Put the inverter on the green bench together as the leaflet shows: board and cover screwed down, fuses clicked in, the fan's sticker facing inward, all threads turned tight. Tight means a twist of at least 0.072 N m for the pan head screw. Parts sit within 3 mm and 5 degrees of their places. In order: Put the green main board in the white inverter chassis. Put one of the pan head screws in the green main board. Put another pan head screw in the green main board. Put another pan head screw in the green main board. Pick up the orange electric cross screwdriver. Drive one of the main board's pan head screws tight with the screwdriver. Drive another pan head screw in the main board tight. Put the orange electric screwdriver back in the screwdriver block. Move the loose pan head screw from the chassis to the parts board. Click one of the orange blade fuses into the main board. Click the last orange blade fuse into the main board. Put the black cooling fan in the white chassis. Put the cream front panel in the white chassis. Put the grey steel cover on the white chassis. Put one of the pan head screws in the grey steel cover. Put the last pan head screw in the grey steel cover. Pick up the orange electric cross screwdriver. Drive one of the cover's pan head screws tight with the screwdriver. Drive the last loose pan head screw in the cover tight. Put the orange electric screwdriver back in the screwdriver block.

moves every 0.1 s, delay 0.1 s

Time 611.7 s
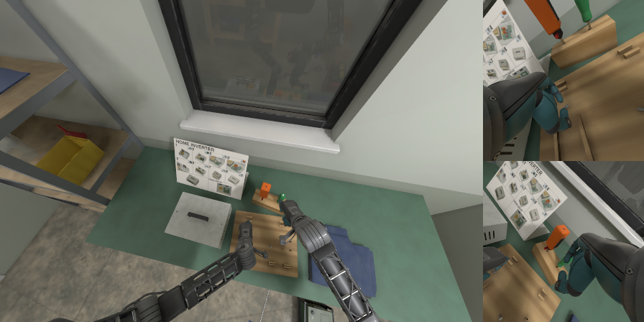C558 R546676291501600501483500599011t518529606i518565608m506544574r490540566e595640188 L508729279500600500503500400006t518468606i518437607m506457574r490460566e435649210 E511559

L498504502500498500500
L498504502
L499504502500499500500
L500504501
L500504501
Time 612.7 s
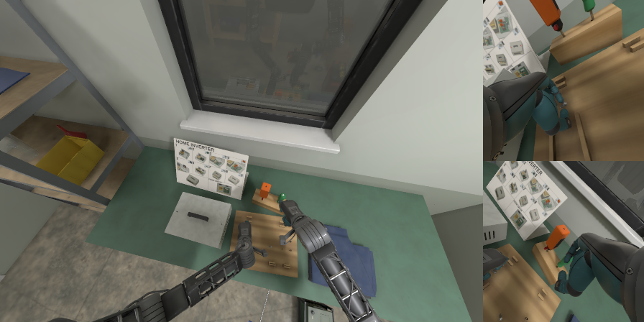C558 R546676291501600501483500599011t518529606i518565608m506544574r490540566e595640188 L507734280500600500506500400007t518469607i518437608m506457575r490460566e437649212 E511559

L500500500
hold
hold
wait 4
L499500501
L498500502
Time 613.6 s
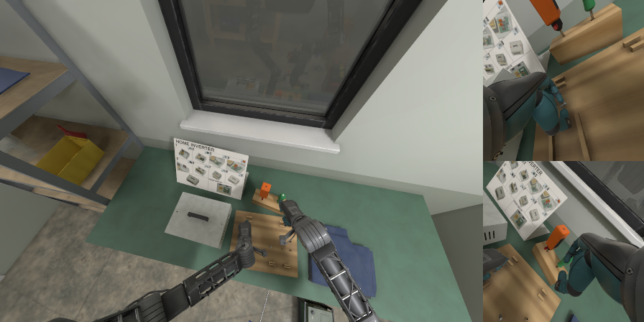C558 R546676291500600501483500599011t518529606i518565608m506544574r490540566e595640188 L507734280500600500506500400007t517469607i518437608m506457575r490460566e437649212 E511559

L498501502
L500503501
L500500500i499500501
hold
hold
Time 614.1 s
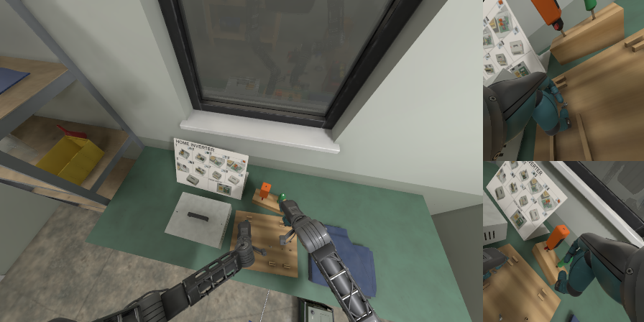C558 R546676291501600501483500599011t518529606i518565608m506544574r490540566e595640188 L507734281500600500506500400007t517469606i518437608m506457575r490460566e436649212 E511559

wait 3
Lt500499500i500502500
Lt500495500i501505500
hold
Li501505500
Li500505500
Lt500499500i500505500
Lt500503500i500505500
